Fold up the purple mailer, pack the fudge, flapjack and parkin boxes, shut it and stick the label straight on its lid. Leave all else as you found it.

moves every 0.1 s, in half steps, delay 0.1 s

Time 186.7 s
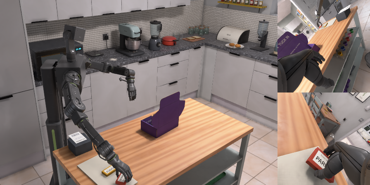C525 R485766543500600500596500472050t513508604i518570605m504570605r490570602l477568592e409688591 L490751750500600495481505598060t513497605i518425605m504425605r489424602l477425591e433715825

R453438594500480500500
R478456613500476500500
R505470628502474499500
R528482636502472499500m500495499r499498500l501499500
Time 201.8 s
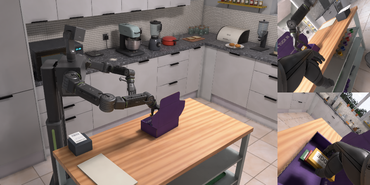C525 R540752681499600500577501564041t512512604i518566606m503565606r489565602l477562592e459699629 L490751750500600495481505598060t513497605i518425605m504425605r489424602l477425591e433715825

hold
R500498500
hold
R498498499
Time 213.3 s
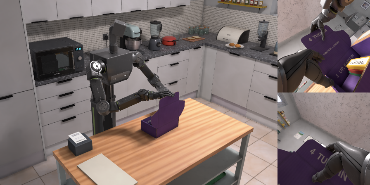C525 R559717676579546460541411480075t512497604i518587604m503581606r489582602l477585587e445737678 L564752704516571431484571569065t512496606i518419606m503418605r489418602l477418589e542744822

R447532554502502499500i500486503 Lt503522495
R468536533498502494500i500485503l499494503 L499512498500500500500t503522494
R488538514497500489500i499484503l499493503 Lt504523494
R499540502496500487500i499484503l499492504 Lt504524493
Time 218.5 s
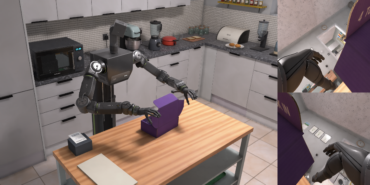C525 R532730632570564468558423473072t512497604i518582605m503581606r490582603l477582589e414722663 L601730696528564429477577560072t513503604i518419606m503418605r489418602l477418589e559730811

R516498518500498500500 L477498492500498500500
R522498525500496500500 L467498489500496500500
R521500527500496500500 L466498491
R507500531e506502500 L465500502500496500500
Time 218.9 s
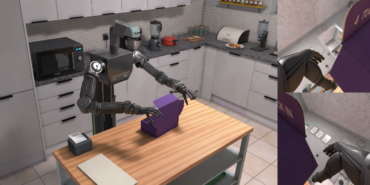C525 R535730634570564469558423474072t512497604i518582605m503581606r490582603l477582589e416723664 L598730694529564429476576560072t513503604i518419606m503418605r489418602l477418589e557733809

R492502536e492502502 L463502515
R482500537 L462500520
R480500537t502500500 L465500521
R482500537t504500500 L466502519t504499501
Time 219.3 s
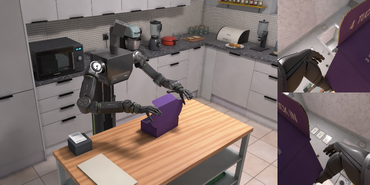C525 R534730639570564469559423474072t509497604i518582605m503581606r490582603l477582589e415723664 L592730696530565430476576560073t509504604i518419606m503418605r489418602l477418589e552737810

R484502538 L463504517
R488506550t508502501 L450504513t508497501
R491506566t509502502 L434506509t510496502
R498508576t511502502 L426508504t512496502
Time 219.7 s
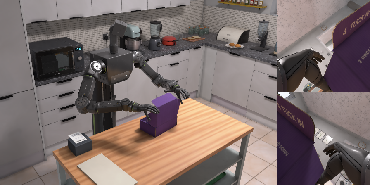C525 R531731645570564470559423475073t507496603i518582605m503581606r490582603l477582589e412724665 L586730699530565430476576560073t507504604i518419606m503418605r489418602l477418589e549740813

R505508574t510502501 L427508495t510497501
R517508562 L439508485t507498500
R522506552499500498500t504502500 L447506478498500501500
R522504546495496497500t502501500 L454506478496504495500t503500500
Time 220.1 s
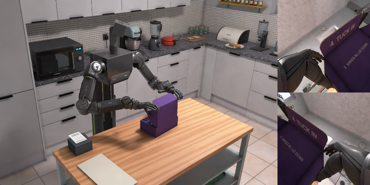C525 R532732656570564469559423474072t515497605i517582605m503581606r490582603l477582589e412729668 L575732698530565430476576560071t516502605i517418605m503418605r489418602l477418589e541746812

R518506547489494493500 L453508483493506490500t502499500
R500516548481490485500t501503501 L452518502484510482500t501499500
R480528550475486474500e468570574 L450532521476514476500
R466540552469482467500i501498501e457600622 L451546538470518471500t501499500
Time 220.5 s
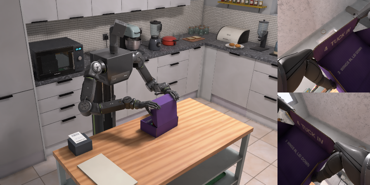C525 R534733664576556468554417484073t514497605i517583605m503581606r490582603l477582589e413736674 L568733697531557424485582555073t515502604i517416605m503418605r489418602l477418589e534750813

R463544551468480464500t501502500e483638708 L456554542467520468500t501499500i501504501
R463552538470480469500e539646787 L463556538468520470500t501500500
R461568522473484479500t501502501r500499500l500499500e571610784 L472554531471520473500i502508502
R459572510476488484500t501502501r500500499l500501500e568558711 L481552527477518478500t501501500i502511502
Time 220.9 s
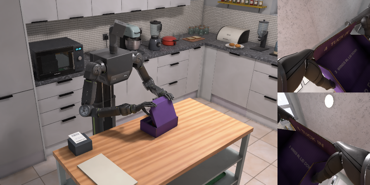C525 R530737671588536470539408503073t513496604i518581606m504581605r490582603l477582589e412753698 L562739703531539413502591541074t513501604i517412604m503418605r489418602l477418589e530751820

R465560508480488483500t501502500i500501500e544520618 L488548522480516481500i501512502
R476540505487492485500i499499500e522506552 L493536517487512485500i500509502
Re510502518 L495520510493508492500t502500501
hold
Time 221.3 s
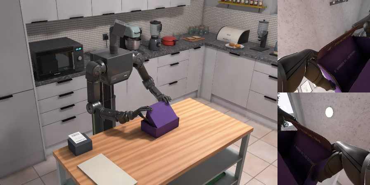C525 R525746672592526472531406514072t512498605i518583605m504581605r489582602l477583589e420760724 L560746706527526407515594530073t513504604i519419605m503418605r489418602l477418589e529751823

Ri500498500 Lt502498501i499505501
Rt502500500 Lt501499500
Ri500499500 Lt500494501i499504500m500501500r500506500l500504502
L500504500t500492501m500502500
L505508496500504500500t501496501i499501501m500501500r500502500l500502501
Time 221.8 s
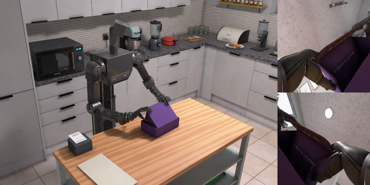C525 R525746672593525472530406515071t512497604i518581605m504581605r489582602l477583589e420760725 L560746706526525407516594530072t512504605i518420606m503418605r489419602l477419589e530750824

R493498498502500501500t501503500m500497500r500497500l500499501 L509514495499506498500t501502500i499496501m500496500r500494500l500496498
R481494491516506504500t501506501i500497501m500499500l500497501e469496488 L513518494501508498500t501507499i500494500m500493500r500492500l500493497
R468488485529510506500t501512501i500494501m500498500r500495501l500495502e442492476 L513518494501508498500t501507499r500492500l500493497
R457482484538512509500t501516501i500492501m500497500 Lt502506499i500501500r500495500
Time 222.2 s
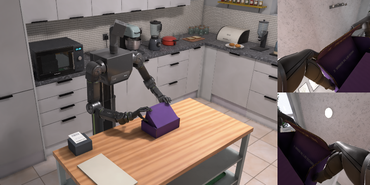C525 R524746671592526472531406513069t512498604i518580606m504580605r490580602l477581589e419760724 L561748706524525406518594529078t511505605i518412605m503416605r489417602l477419589e532749823

R455474490543510510500t500508500i500496500m500498500r500496500l500498501 L503508497t503506499
R456466505545506510500t500508500i500495500m500496500r500497500 Lt503508498
R461458522545502510500t500496499i500503499l499499500 Lt504509498
R466454540544496508500t500495499i500500499m500495500r500497500 Lt504510497i500502501
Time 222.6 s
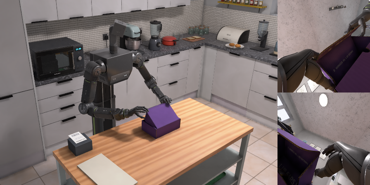C525 R516742670589539475537408487049t513513605i518572606m504576605r490575602l477575592e400754711 L562749705522525406519594529080t511504605i518411604m503413605r489413602l477414587e534748822

R476454551543492510500t500496499i500499499m500495499r500497500l500498500
R495462560538490509500i500501500m500500499l500499500 Lt505511497i500503501
R518472566533490511500i500498500m500499500 Lt505512496
R547484572528492510500m500499500
